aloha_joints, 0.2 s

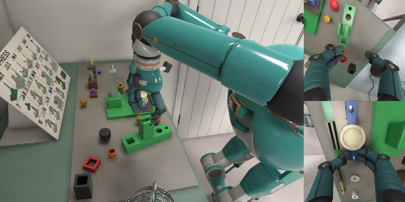R joints 128 79 -90 113 103 -82 58, 487 -217 63, 2 0 -100, 100 4 2, 13, tips 0 -16 145, 12 14 146, -12 14 146. L joints 154 57 -101 90 124 -88 0, 515 95 205, 0 -1 -100, -52 86 -1, 52, tips 0 35 146, 12 -34 147, -12 -34 147. Torso joints 336. Base. Camera 603 552 599, -17 -78 -61, -98 18 5
[2.690, 1.002, -1.770, 1.564, 2.173, -1.542, 0.000, 0.41, 0.000, 0.035, 0.146, 0.012, -0.034, 0.147, -0.012, -0.034, 0.147, 2.239, 1.381, -1.573, 1.979, 1.803, -1.430, 1.016, 0.10, 0.000, -0.016, 0.145, 0.012, 0.014, 0.146, -0.012, 0.014, 0.146, 0.336, 0.000, 0.000, 0.000]

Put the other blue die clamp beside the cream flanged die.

[2.690, 1.002, -1.770, 1.564, 2.173, -1.542, 0.000, 0.41, 0.000, 0.035, 0.146, 0.012, -0.034, 0.146, -0.012, -0.034, 0.147, 2.234, 1.380, -1.574, 1.981, 1.799, -1.426, 1.017, 0.00, 0.000, -0.001, 0.138, 0.012, 0.002, 0.141, -0.012, 0.002, 0.141, 0.336, 0.000, 0.000, 0.000]
